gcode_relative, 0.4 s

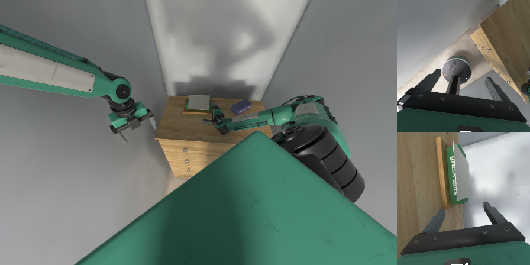R 580 -518 98, 86 -41 -30, 29 -10 95, 95. L 499 -47 318, 0 0 -100, 0 -100 0, 110. Camera 113 -47 744, 47 -35 -81, -60 -80 0

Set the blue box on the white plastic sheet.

T1 G91 G1 X-9.7 Y-53.2 Z-0.9 A2.6 B15.7 C2.8 S94.9
T2 G91 G1 X0.0 Y-0.1 Z0.0
